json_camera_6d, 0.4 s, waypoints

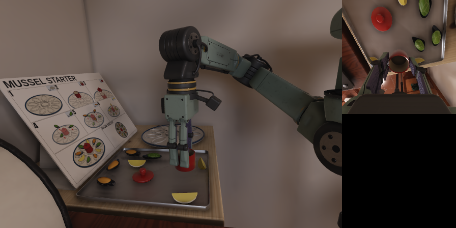R 32 94 454, 5 97 24, 42 -24 87, 50. Base. Camera 270, -5 -97 -24
{"arm": {"position": [0.032, 0.094, 0.454], "rotation": [-0.905, -0.060, 0.421, 0.423, -0.238, 0.875], "gripper": 0.050}, "base": [0.000, 0.000, 0.000]}

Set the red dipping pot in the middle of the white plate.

{"arm": {"position": [0.018, 0.047, 0.589], "rotation": [-0.905, -0.060, 0.422, 0.423, -0.238, 0.874], "gripper": 0.047}, "base": [0.000, 0.000, 0.000]}
